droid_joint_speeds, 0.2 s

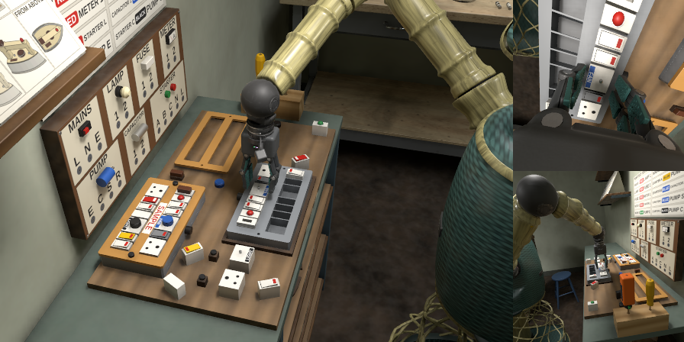R joints 132 26 55 113 -58 -66 -23, 636 -22 94, 0 1 -100, 100 1 0, 52. Torso joints 467. Camera 329 1011 965, 23 -75 -62, -96 -29 -1

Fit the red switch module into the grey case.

[0.14, 0.14, -0.04, 0.09, 0.06, -0.06, 0.28, 0.72, -0.002]
